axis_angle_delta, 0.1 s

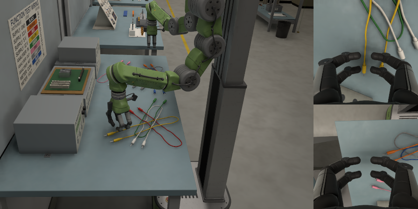R 250 -544 94, 0 0 -100, -1 100 0, 20, tips 18 -18 131, 18 18 130, -18 18 130, -18 -18 130. L 419 310 27, -1 1 -100, -56 83 1, 20, tips 18 18 131, 18 -18 130, -18 -18 130, -18 18 130. Base. Camera 354 1445 781, -7 -87 -49, -100 5 5

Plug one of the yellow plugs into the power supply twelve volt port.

right position: 0.0 0.0 0.0; gripper: 2.0; thumb: 0.0 0.0 0.0; index: 0.0 0.0 0.0; middle: 0.0 0.0 0.0; ring: 0.0 0.0 0.0
left position: 0.4 -0.1 -2.0; rotation: -0.02 0.14 -0.99 0.7; thumb: 0.0 0.0 0.0; index: 0.0 0.0 0.0; middle: 0.0 0.0 0.0; ring: 0.0 0.0 0.0
base: 0.0 0.0 0.0
